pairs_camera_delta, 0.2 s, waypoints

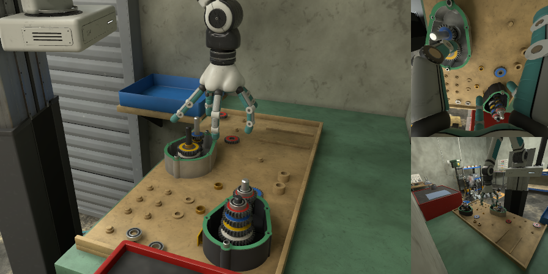R 39 -38 918, 0 90 44, 39 40 -83, 128, tips 0 -74 147, 112 -36 129, 42 58 147, -41 57 147, -111 -36 131. Base. Camera 527, 0 -90 -43

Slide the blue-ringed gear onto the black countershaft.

position x=+21 y=+31 z=-19 rotation rx=-0.3 ry=+7.8 rz=+3.5 grip=-17 thumb thumb_x=+0 thumb_y=+6 thumb_z=+0 index index_x=+0 index_y=+0 index_z=+0 middle middle_x=-7 middle_y=-9 middle_z=+0 ring ring_x=+7 ring_y=-9 ring_z=+0 little little_x=-3 little_y=-1 little_z=-3 | base forward=+0 left=+0 turn_left=+0.0
